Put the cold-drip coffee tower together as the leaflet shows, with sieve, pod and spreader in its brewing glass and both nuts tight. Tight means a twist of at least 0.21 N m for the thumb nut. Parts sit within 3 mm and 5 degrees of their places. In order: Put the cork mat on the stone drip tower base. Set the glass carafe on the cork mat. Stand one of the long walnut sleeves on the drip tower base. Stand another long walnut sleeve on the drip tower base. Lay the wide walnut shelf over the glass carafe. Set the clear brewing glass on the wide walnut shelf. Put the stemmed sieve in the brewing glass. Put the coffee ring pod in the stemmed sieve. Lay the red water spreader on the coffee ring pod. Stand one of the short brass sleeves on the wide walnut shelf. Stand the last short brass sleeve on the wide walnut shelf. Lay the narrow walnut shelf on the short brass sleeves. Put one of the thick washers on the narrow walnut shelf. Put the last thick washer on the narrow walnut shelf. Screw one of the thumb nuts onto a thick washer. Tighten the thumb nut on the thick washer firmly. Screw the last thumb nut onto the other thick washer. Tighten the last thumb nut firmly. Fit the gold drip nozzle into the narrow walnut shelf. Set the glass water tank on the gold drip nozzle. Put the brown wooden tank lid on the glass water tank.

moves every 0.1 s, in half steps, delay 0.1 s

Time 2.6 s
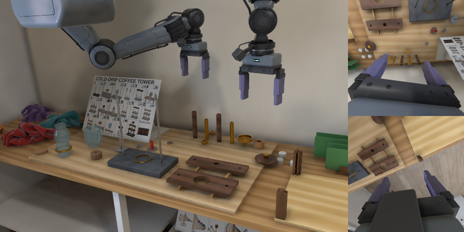C519 R557567472500600500572500431094e542450417 L516567564500600500428500570094e431538560

L509492508507506496500
L523482519517514490500
L540466530528524481500
L555448535541536474500
L566432531549548469500
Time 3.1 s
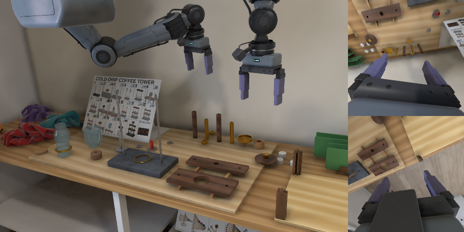C519 R557567471500600500572500431094e542450417 L523561569512598516439495579094e432537564

L577418518557560467500
L580410495563570466500
L572412465564582468500
L556430433566592474500e489462578
L529460405563600482500e488450588
